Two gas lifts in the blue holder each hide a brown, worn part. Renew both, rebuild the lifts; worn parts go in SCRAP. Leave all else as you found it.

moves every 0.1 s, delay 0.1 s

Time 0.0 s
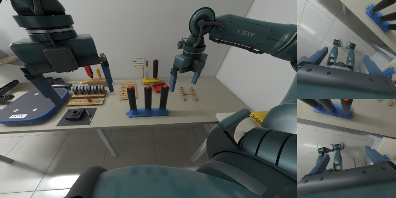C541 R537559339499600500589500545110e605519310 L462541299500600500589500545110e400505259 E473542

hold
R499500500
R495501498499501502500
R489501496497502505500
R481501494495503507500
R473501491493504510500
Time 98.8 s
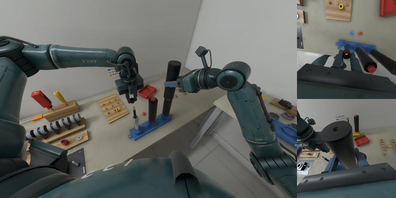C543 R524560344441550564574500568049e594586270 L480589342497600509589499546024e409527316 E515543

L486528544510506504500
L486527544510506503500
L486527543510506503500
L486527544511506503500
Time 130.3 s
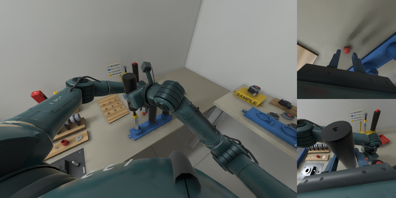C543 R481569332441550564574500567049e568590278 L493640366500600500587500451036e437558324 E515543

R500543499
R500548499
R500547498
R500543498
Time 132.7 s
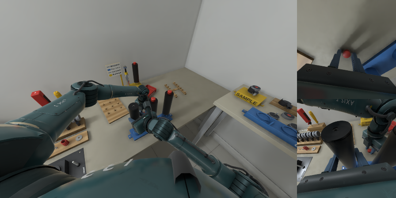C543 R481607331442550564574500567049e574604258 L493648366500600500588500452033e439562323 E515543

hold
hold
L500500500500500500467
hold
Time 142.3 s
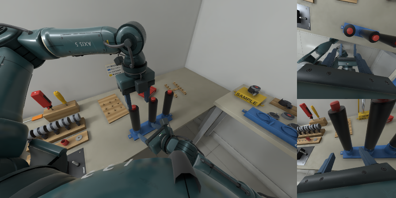C543 R497611314442550564574500567075e591606241 L491568316500600500586500552060e416520318 E515543

hold
hold
hold
hold
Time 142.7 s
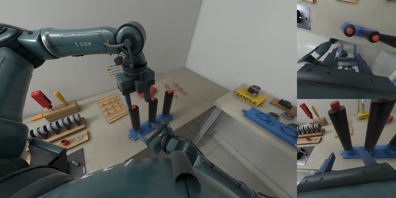C543 R497611314442550564574500567075e591606241 L491568316500600500586500552060e416520318 E515543

hold
hold
hold
hold
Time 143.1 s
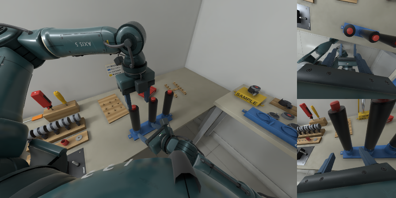C543 R497611314442550564574500567075e591606241 L491568316500600500586500552060e416520318 E515543

done
